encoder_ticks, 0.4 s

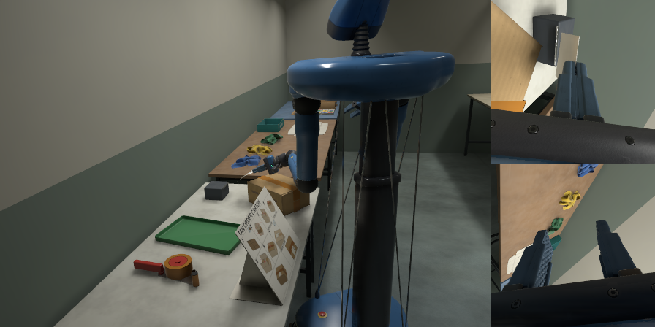R joints 21 20 142 46 -110 22, 513 -220 449, 72 45 -53, -14 84 52, 50. L joints -10 -3 105 -65 -77 -22, 511 343 188, 44 82 -36, 23 28 93, 0. Torso joints 701. Base. Camera -1360 823 850, 93 -21 -30, -24 -97 -7
2286,2276,3664,2571,791,2304,50,1939,2014,3238,1308,1171,1797,0,701,0,0,2048

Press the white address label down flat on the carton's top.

2072,2251,3614,2499,790,2280,0,1891,1931,3301,1259,1197,1838,0,701,0,0,2048
